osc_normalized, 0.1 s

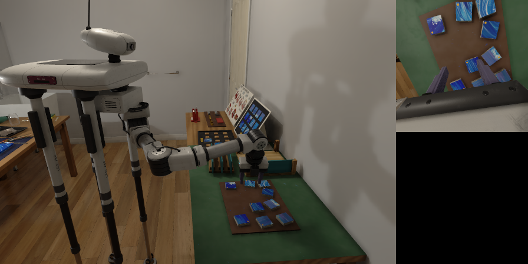R 792 -92 133, -5 24 -97, 98 21 0, 65. Base. Camera 781 -1005 725, -21 90 -38, 97 22 -2

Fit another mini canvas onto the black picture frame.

[0.082, -0.125, -0.075, 0.000, -0.006, 0.089, -0.18, 0.000, 0.000, 0.000]
